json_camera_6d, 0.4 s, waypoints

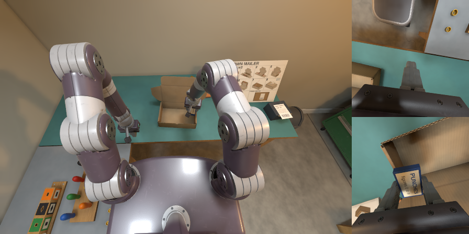R 105 -54 890, 6 28 96, -98 -16 11, 51. L -233 95 770, 0 50 86, -100 3 -2, 0. Base. Head -2 60. Camera 1626, 0 -50 -86
{"right": {"position": [0.105, -0.054, 0.890], "rotation": [-0.188, 0.945, -0.268, -0.980, -0.164, 0.110], "gripper": 0.051}, "left": {"position": [-0.233, 0.095, 0.770], "rotation": [0.032, 0.863, -0.504, -0.999, 0.028, -0.016], "gripper": 0.000}, "base": [0.000, 0.000, 0.000], "head": [-0.028, 1.041]}

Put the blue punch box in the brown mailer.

{"right": {"position": [-0.036, -0.050, 0.895], "rotation": [-0.075, 0.958, -0.278, -0.997, -0.065, 0.044], "gripper": 0.043}, "left": {"position": [-0.233, 0.095, 0.770], "rotation": [0.032, 0.863, -0.504, -0.999, 0.028, -0.016], "gripper": 0.000}, "base": [0.000, 0.000, 0.000], "head": [-0.029, 1.038]}
